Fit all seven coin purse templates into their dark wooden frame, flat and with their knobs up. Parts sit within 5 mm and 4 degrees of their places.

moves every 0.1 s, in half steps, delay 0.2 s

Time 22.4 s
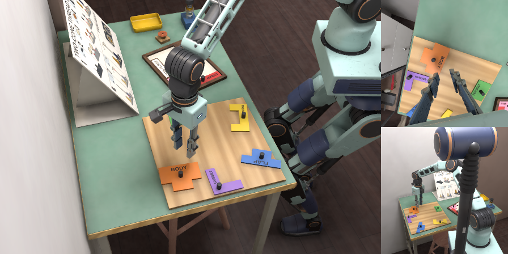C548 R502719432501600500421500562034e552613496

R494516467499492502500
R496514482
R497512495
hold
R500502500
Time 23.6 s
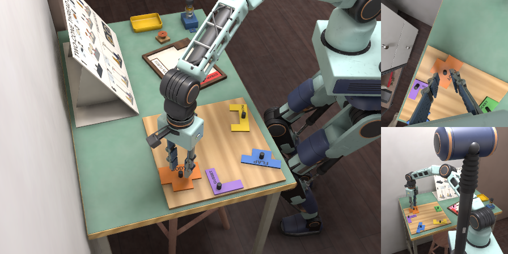C548 R500724421500600500416500554034e550624486

R500512500
R500506500
hold
hold
hold
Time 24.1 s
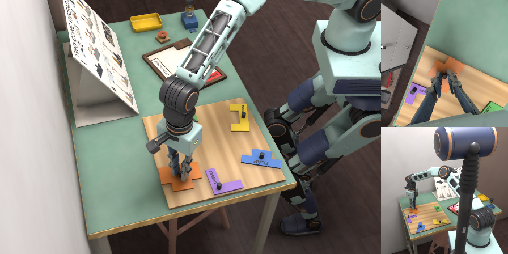C548 R499729421501600500416501554012e549626486

hold
hold
R498476499
R498454506
R500444531500506500500
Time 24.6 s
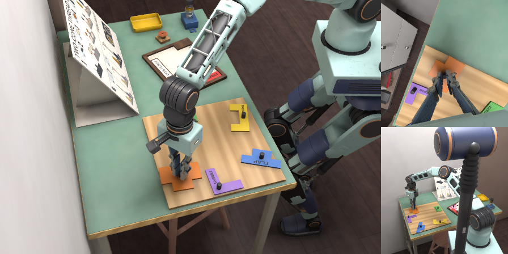C548 R499729421501600500416501554012e549626486

R502452563500514500500e506444555
R501468591500522500500
R499484605500528500500
R500494610501534498500
R500498612501536498500
